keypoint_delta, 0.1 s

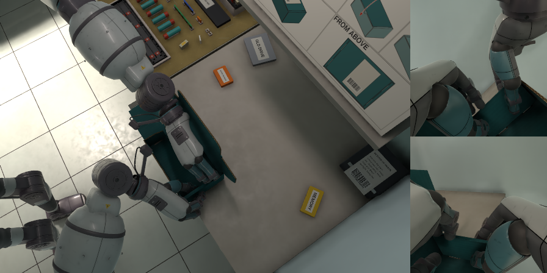R -81 895 146, 49 81 33, 55 0 -83, 3, tips 21 45 153, 29 68 154, 5 69 154. L -52 852 201, 43 85 -31, -38 49 79, 21, tips 22 -37 153, 30 -80 155, 6 -79 154. Base. Camera 934, -6 94 33, 100 6 0

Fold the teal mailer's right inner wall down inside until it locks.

R501503500501501496496501504t499518494i500487495m501495498 L501514500502499497498504503t500500500i500502499m500500500 B500500500
